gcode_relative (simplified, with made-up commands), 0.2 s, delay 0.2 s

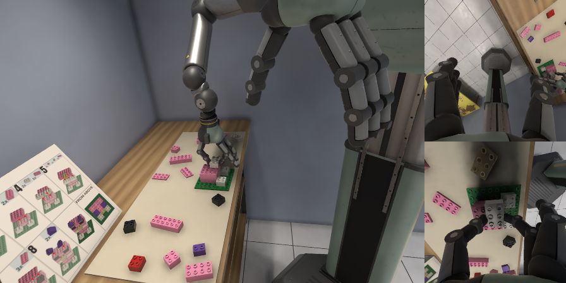R 251 -422 81, -1 0 -100, -63 77 1, 24, tips 0 -22 144, 23 78 145, 0 20 146, -23 86 142. L 440 51 452, 0 0 -100, 0 -100 0, 126, tips 0 76 145, 23 -74 147, 0 -74 147, -23 -74 147. Base. Camera 673 204 555, -50 -73 -46, -79 60 -11

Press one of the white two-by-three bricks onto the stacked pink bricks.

T1 G91 G1 X0.2 Y-0.3 Z-3.7 A0.0 B0.0 C0.0 S9.6
